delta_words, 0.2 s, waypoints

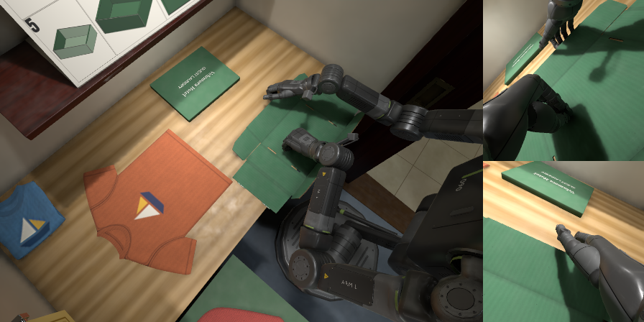R 192 847 543, -20 95 -24, -77 0 64, 0, tips 64 96 79, 23 80 105, 5 84 111, -14 78 106, -32 69 91. L 240 839 380, -7 99 10, 57 12 -81, 0, tips 11 -43 124, 21 -47 124, 4 -52 126, -13 -51 122, -28 -53 109. Base. Camera 857, 6 93 36, 100 -6 0

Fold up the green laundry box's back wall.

R right 6 up 9 near 4 tipaway 1t500500500i500499499m500500500r500501500l501499499 L left 2 down 15 near 2 tipnear 1t504493498i500501499m500503499r500500500l500500500
